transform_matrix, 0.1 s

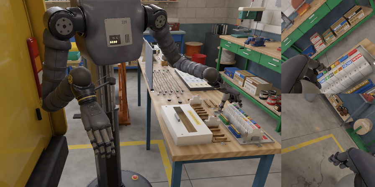R 404 -231 242, 0 0 -100, 100 0 0, 96, tips 15 -12 123, 21 106 124, 4 106 125, -13 107 122, -28 104 102. L 403 486 153, 6 12 -99, -47 -87 -14, 67, tips 15 9 124, 15 -102 125, 6 -44 74, -9 -40 66, -21 -39 59. Base. Camera 926 -438 664, -75 51 -41, 56 83 0
right matrix: 0.000 1.000 0.000 0.404 1.000 0.000 0.000 -0.231 0.000 0.000 -1.000 0.242; gripper: 0.096; thumb: 0.015 -0.012 0.123; index: 0.021 0.106 0.124; middle: 0.004 0.106 0.125; ring: -0.013 0.107 0.122; little: -0.028 0.104 0.102
left matrix: 0.882 -0.468 0.057 0.403 -0.471 -0.873 0.124 0.486 -0.008 -0.136 -0.991 0.153; gripper: 0.067; thumb: 0.015 0.009 0.124; index: 0.015 -0.102 0.125; middle: 0.006 -0.044 0.074; ring: -0.009 -0.040 0.066; little: -0.021 -0.039 0.059
base: 0.000 0.000 0.000

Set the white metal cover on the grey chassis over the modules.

right matrix: 0.000 1.000 0.000 0.404 1.000 0.000 0.000 -0.232 0.000 0.000 -1.000 0.242
left matrix: 0.882 -0.468 0.057 0.395 -0.472 -0.873 0.124 0.477 -0.008 -0.136 -0.991 0.152; thumb: 0.015 0.011 0.123; index: 0.015 -0.104 0.124; little: -0.021 -0.039 0.060
